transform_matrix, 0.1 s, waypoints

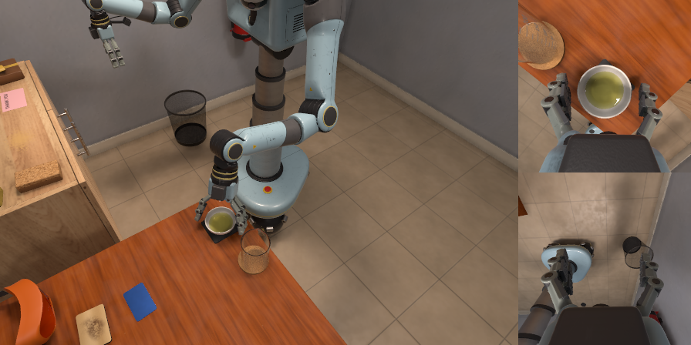R 485 -407 83, -1 1 -100, 0 -100 -1, 104. L 514 467 21, 31 27 -91, 64 -77 -1, 104. Camera 720 905 777, -40 -53 -75, -82 58 3
right matrix: 1.000 0.000 -0.009 0.485 0.001 -1.000 0.005 -0.407 -0.009 -0.005 -1.000 0.083; gripper: 0.104
left matrix: 0.702 0.640 0.313 0.514 0.581 -0.769 0.267 0.467 0.412 -0.006 -0.911 0.021; gripper: 0.104

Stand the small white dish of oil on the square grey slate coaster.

right matrix: 1.000 0.001 0.004 0.484 0.001 -1.000 0.001 -0.407 0.004 -0.001 -1.000 0.084
left matrix: 0.707 0.636 0.310 0.514 0.581 -0.772 0.259 0.467 0.403 -0.003 -0.915 0.021
